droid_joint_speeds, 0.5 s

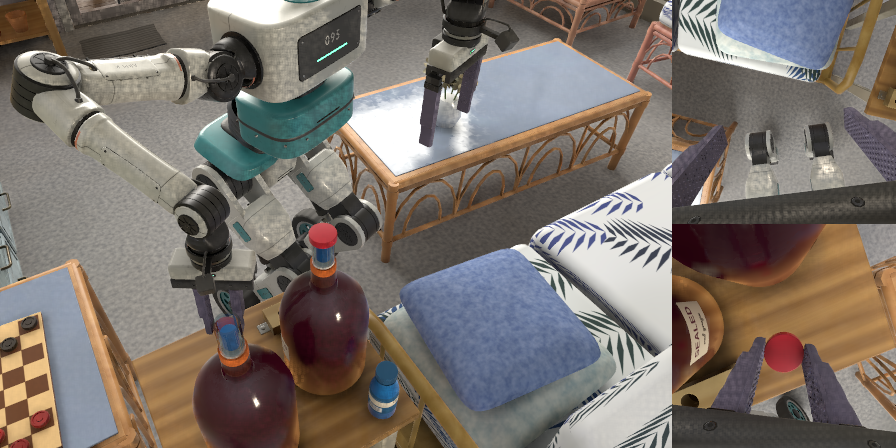R joints 18 112 -35 114 -81 65 -114, 323 -517 740, 5 -7 -100, -80 -60 0, 41. L joints 120 5 -94 73 -61 98 -111, 440 -21 950, 0 0 -100, 0 -100 0, 128. Torso joints 177. Base. Camera 801 -813 1539, -43 55 -72, 78 62 1

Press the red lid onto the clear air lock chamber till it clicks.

[-0.18, 0.08, 0.73, -0.38, 0.33, 0.58, -0.21, 0.76, 0.00, 0.00, 0.00, 0.00, 0.00, 0.00, 0.00, 0.00, -0.002, 0.000, 0.000, 0.000]
